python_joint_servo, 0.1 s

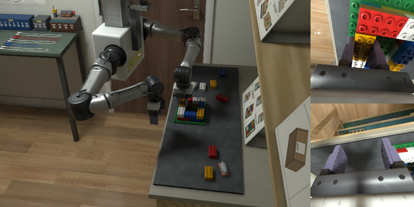R joints 72 86 -65 127 94 -97 31, 360 -423 105, 0 0 -100, -16 99 0, 70. L joints 95 -15 -98 74 -82 83 7, 431 -213 58, -1 1 -100, 99 16 -1, 30. Torso joints 382. Base. Camera 829 -1657 1119, -29 76 -58, 94 33 -3
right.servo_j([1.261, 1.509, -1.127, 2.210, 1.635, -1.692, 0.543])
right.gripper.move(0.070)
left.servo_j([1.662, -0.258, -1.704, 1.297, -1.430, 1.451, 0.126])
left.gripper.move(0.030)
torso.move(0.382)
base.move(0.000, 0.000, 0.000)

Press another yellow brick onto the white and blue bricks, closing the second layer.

right.servo_j([1.261, 1.510, -1.127, 2.211, 1.636, -1.691, 0.543])
left.servo_j([1.648, -0.259, -1.715, 1.296, -1.441, 1.438, 0.127])
left.gripper.move(0.021)
